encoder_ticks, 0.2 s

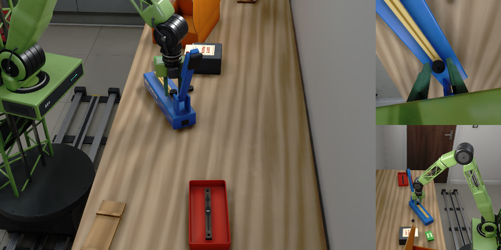R joints 5 26 117 0 37 -119, 715 -54 77, 0 0 -100, 91 42 0, 35. Torso joints 541. Base. Camera 1272 -1378 1088, -28 73 -62, 94 35 -2
2100,2345,3382,2043,2465,693,35,541,0,0,2048

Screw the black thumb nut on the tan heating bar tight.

2101,2345,3382,2043,2464,646,35,541,0,0,2048
